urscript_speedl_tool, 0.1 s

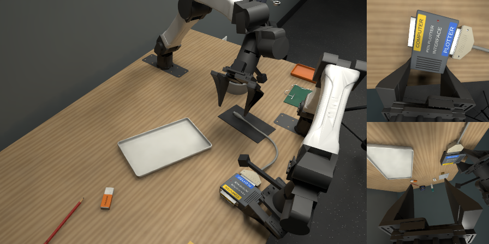R 164 568 697, -34 75 -57, 82 -5 -57, 75. L 213 706 484, -21 96 20, 72 1 69, 70. Camera 724, 3 67 74, 100 -4 0

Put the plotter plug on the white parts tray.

speedl(in_tool([0.000, 0.000, 0.000, 0.00, 0.00, 0.00]), a=5) # right
rq_move(0) # right
speedl(in_tool([0.008, 0.005, -0.023, -0.07, -0.01, -0.03]), a=5) # left
rq_move(52) # left
